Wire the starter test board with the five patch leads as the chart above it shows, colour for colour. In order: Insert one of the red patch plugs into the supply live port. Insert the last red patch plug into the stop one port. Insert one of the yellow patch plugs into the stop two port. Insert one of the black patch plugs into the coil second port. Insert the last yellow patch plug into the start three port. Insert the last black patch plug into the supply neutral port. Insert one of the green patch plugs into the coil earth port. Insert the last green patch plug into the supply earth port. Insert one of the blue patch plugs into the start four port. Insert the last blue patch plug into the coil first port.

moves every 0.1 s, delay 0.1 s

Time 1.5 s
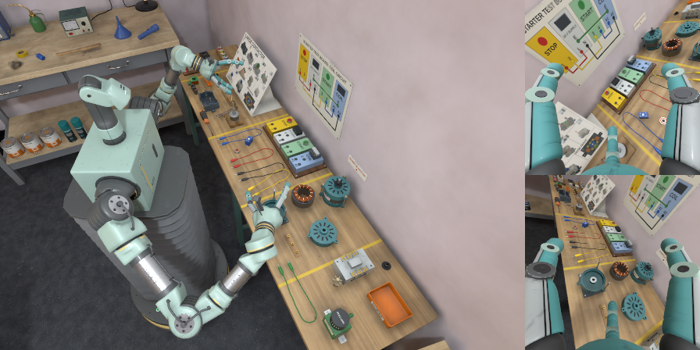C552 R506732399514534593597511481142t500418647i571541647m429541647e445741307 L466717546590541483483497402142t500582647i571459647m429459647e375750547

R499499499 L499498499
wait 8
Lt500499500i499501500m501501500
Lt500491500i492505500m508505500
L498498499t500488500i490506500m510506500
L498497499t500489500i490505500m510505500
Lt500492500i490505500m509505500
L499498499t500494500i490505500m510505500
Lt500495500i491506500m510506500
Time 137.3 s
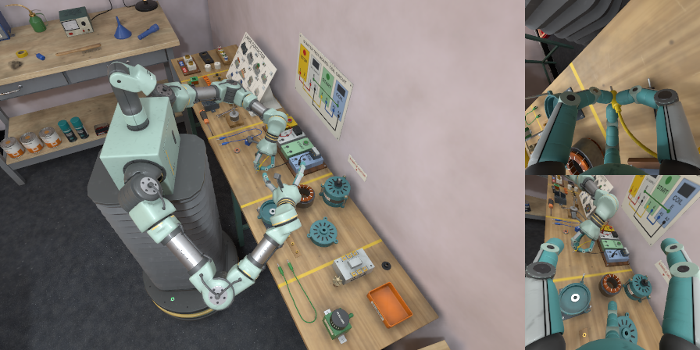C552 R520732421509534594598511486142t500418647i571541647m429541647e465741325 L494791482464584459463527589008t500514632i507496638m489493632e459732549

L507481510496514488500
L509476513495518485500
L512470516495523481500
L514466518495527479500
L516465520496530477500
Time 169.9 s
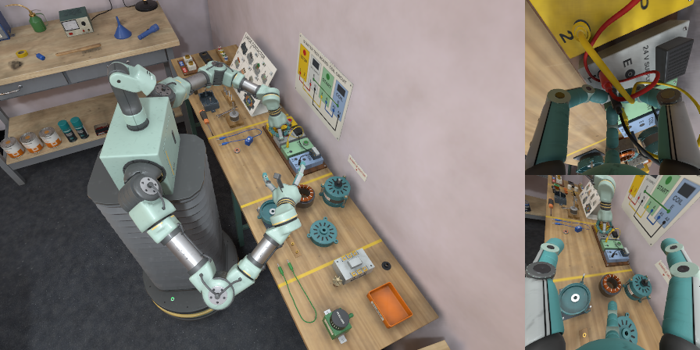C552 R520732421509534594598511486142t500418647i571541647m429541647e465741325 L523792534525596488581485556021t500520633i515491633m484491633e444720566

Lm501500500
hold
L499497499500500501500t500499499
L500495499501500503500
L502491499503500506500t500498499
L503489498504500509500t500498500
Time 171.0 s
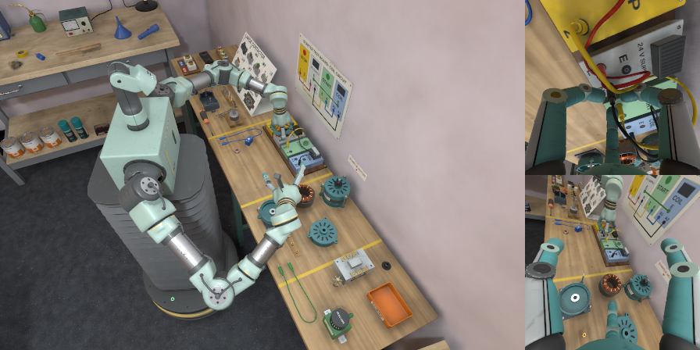C552 R521732421509534594598511486142t500418647i571541647m429541647e465741325 L524789534513599494583493556023t500520633i517490633m483490633e451717562

hold
hold
Lt500496500i496502500m504503500
Lt500495500i495503500m505503500
Lt500495500
Lt500495500i495503500m505503500
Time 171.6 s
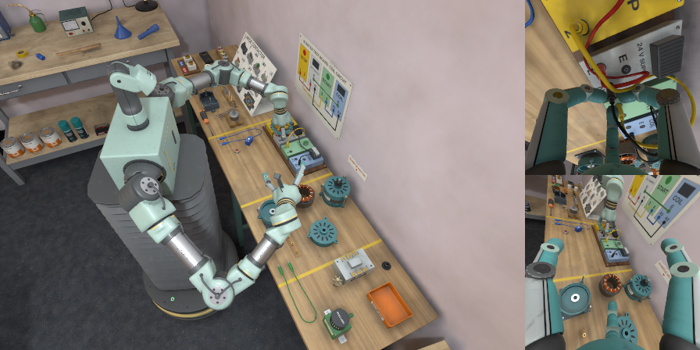C552 R520732421509534594598511486142t500418647i571541647m429541647e465741325 L524788534513599494583493556017t500517633i514492633m486492633e452717562

Lt500496500i495503500m505503500
Lt500495500i495503500m505503500
Lt500495499i499500499m505503499
L499499500t500496497i494503495m506504495
Lt500489492i484509487m516509487
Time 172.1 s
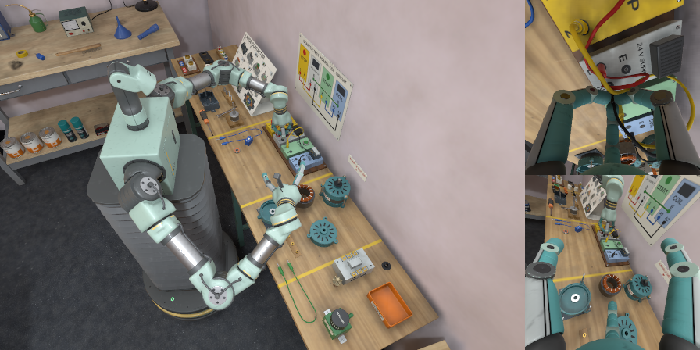C552 R520732421509534594598511486142t500418647i571541647m429541647e465741325 L524788534513599494583493556006t500511634i510494634m491494634e452716562

Lt500486489i479512482m520512481
Lt500485489i478513481m521512480
Lt500484488i476514478m523513477
L500499500500500500500t500483486i475515474m525515473
Lt500482485i474515473m526515472
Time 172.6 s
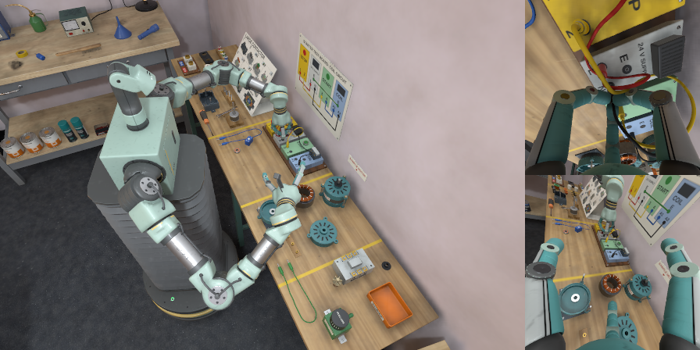C552 R520732421509534594598511486142t500418647i571541647m429541647e465741325 L524788534512599494583493556005t500509632i510494634m490495634e452716562

L500500500
L500503500
L500507500
L500511500
L500514500
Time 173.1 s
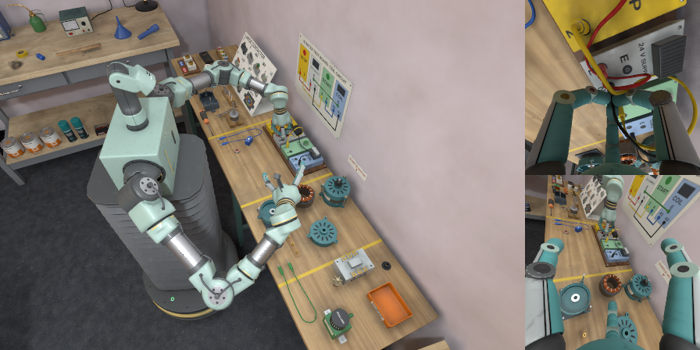C552 R520732421509534594598511486142t500418647i571541647m429541647e465741325 L524789534512599494583493556005t500509632i510494634m490494634e452717562

L500516500
L500518500
L500515500
hold
L499514499
